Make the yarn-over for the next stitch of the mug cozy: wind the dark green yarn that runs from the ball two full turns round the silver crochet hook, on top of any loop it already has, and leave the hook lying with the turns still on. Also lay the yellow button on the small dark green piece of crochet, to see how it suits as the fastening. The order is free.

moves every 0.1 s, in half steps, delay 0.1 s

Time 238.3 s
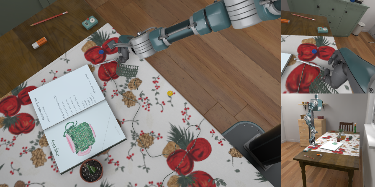C568 R476725382465593485480508598006t518532607i518562608m506544574r490540564l478540558e569636361

R507462503r500500502l501499501
hold
R502498499
hold
R506498495500498500500t500498500i500503500
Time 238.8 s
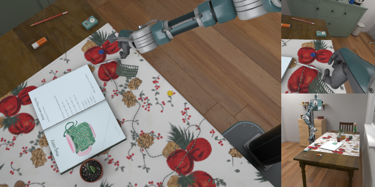C568 R477719383466593485479508598006t518531607i518562608m506544574r490540566l479539560e573633367

R533494474501486504500t499492500i499508500
R562490450503474510500t499491500i499509500e574494533
R577490439502468513500
R577492436501466512500
R575494436501466512500
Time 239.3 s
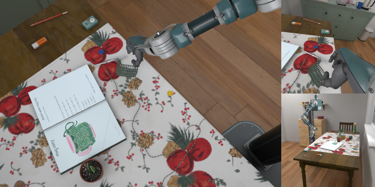C568 R489717372463591479461505592020t517523607i517571608m506544574r490540566l479539560e586632372

R573498437501468512500e576494506
R573504437501476509500e568500495
R572512435502482506500e563508484
R572518435500488503500
R572524435500492500500
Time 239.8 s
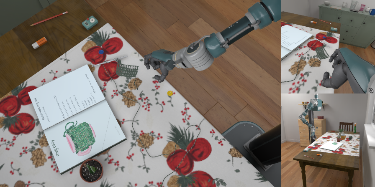C568 R509719355462588472440500580020t517522607i517572608m506544574r490540566l479539560e606632372

R570526437500494500500
R566526442500494500500e549510462
R542516462e528504480
R514506485500498500500
hold
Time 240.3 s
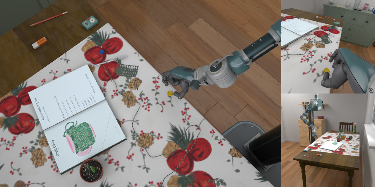C568 R524724341464588470437500577020t517522607i517572608m506544574r490540566l479539560e620636363

R498500501
R500502500
R500520497
R499536496
R498528497
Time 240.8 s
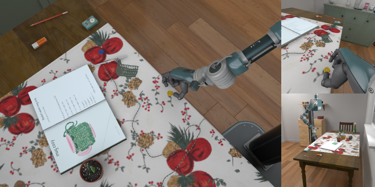C568 R524727342464588470436501577020t517522607i517572608m506544574r490540566l479539560e620637362

hold
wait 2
R502502499
R502506499
R500508497
R499510498
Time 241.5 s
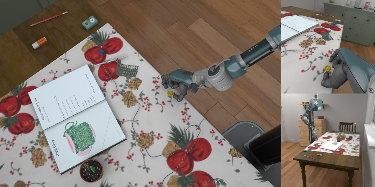C568 R524730342464588470436500577020t517522607i517572608m506544574r490540566l479539560e619639359

R499510498
R502510499
R502498499
Rt499500500
hold
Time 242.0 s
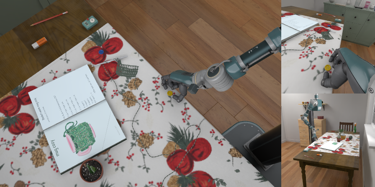C568 R524731342464588470436501577020t517522606i517572608m506544574r490540566l479539560e619639358

hold
hold
hold
Rt501505500i501495500
R502502499
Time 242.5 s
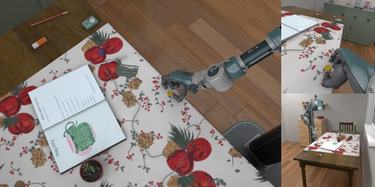C568 R524731342464588470436500577020t517522606i517572608m506544574r490540566l479539560e619639358

Ri500495500
Ri500495500
R499500498i500495500
Rt500502500i501495500
Rt500503500i501495500
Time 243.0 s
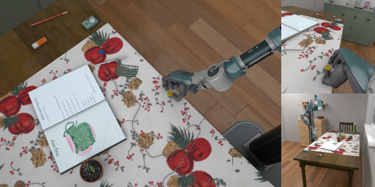C568 R524731342464588470436500577011t518527606i518564608m506544574r490540566l479539560e619639358

R500502497t500504500i501495500
Rt500504500i500495500
Rt500501499i500498499
R502502499t500504498i500495497m500500499r500500499l500500499
R502502499t500507497i501492496m500500497r500500497l500500497
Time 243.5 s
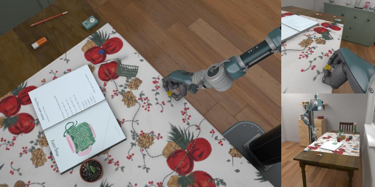C568 R524731342464588470436500577008t517529607i518561609m506544574r490540566l479539560e619639358

R502500499l501500497
Rt500507497m500500497r500500497
Rm500500497r500500497l501501497
Rm500500497
hold
R499494498m500500497r500500497l500500498
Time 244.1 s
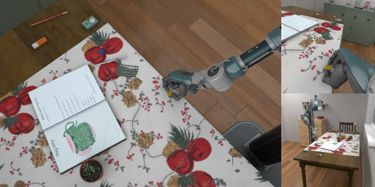C568 R524731342464588470436500577008t518530607i518562609m506544569r490540561l479540555e619639358

R499482498
R496468501501500502500
R492458503m500500497r500501498l500501498
R492462503
R496480501
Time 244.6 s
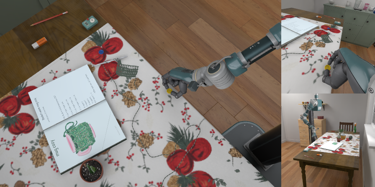C568 R523725342464588470437500577008t518530607i518561609m506544566r490540558l479540553e620637361

Rm500501498r499501499l500501499
hold
hold
R467492516500502500500r500502499e466496522
R437484536e441494535
R421484545500504500500e431492535
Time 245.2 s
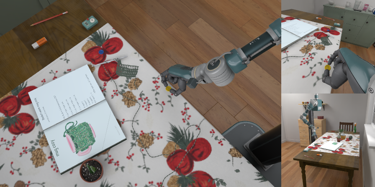C568 R520722344463588470437500578008t518530607i518561609m506545562r490542556l478542551e618636364

R425486542
R425490542500504500500
R427496543500504500500
R429504542500504500500
R432512542502504499500e427500501
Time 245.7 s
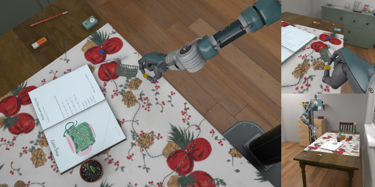C568 R499720356462588471439500580008t518530607i518561609m506545562r490543556l478542551e600635370

R440520536502504499500e431502493
R450526529500504500500
R467532519
R478532511
R491520504
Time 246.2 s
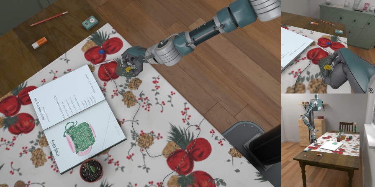C568 R484725366462588472442500581008t518530607i518561609m506545562r490543556l478542551e584636367

R498506501
hold
hold
hold
R502502499
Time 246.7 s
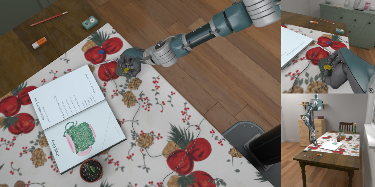C568 R482728367461588473442500582008t518530607i518561609m506545562r490543556l478542551e582638364

R502506499
R502506499
R502506499
R502506499
R502506499
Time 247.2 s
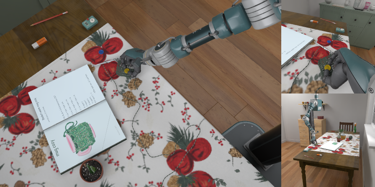C568 R482730367461588473442500582008t518530607i518561609m506545562r490543556l478542551e582639363

R502498499
hold
hold
hold
hold
hold
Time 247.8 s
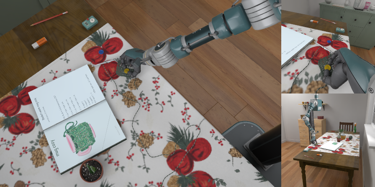C568 R482730367461588473442500582008t518530607i518561609m506545562r490543556l478542551e582639363

R502498499t500505497i501493497
Rt500502499i500498499
Rt500499500i500501500
R502498499t500498500
R502496499t500497500i500502500
R502494499t499496500i499505500m500500502r500499501l500499501
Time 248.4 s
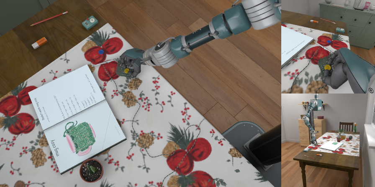C568 R482730367462588473442500582010t518529607i518562609m506545562r490543556l478542551e582639363

R502490499t499495500i499508499m500499506r500499502
R502484499t500500499i500503499m500499509r500498506l500498505
R506470501t500497499i500505499m500499507r500499504l501499504
R510456500t500499499m500500506r500497504l501498504
R521440502t499494501i499506500r500499505l501500504
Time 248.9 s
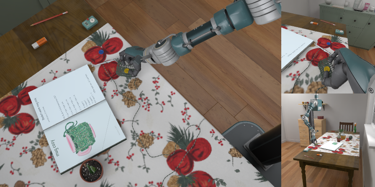C568 R483725367462588473442500582017t517524606i517569608m506543571r490541561l478540555e583637366

R532428499t499498500i499502500l500500504e536458556
R543424498t499495500i499505500m500500501e542452558
R549426499e546452550
R548440498r500500501e543460538
R538454497e533468525
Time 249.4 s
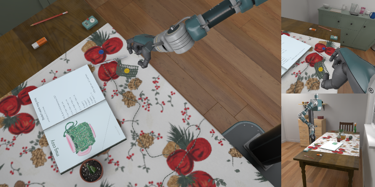C568 R493707366462588473442500581026t516518606i516576608m506543574r490540565l478539559e594626379

R520474498e518482514
Re504494505
hold
R500500497
hold
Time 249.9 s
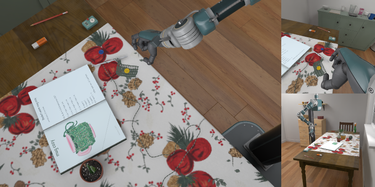C568 R496702366462588472442500581027t516518606i516577608m506543574r490540566l478539559e599622383

hold
hold
hold
hold
hold
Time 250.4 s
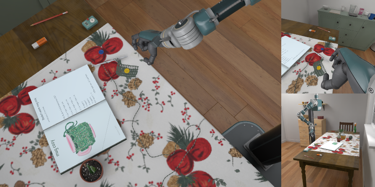C568 R497702366462588472442500581027t516518606i516577608m506543574r490540566l478539559e599622383

hold
hold
hold
hold
hold
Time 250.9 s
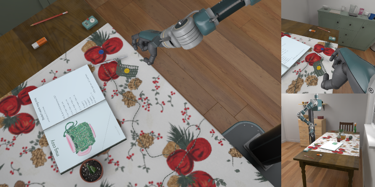C568 R497702366462588472442500581027t516518606i516577608m506543574r490540566l478539559e599622383

done
